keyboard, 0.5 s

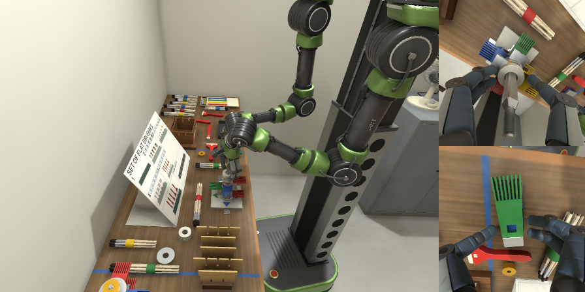R 77 787 1032, 0 100 0, 18 0 -98, 44, tips 0 -31 130, 12 30 131, -12 30 131. L 61 656 740, 0 100 0, -48 0 88, 51, tips 0 35 145, 12 -33 147, -12 -34 147. Base. Camera 808, 2 59 81, 100 -4 0

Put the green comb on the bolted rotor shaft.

R> x15 thumb 0 8 -1 index 0 -8 0 middle 0 -8 0 L> z3
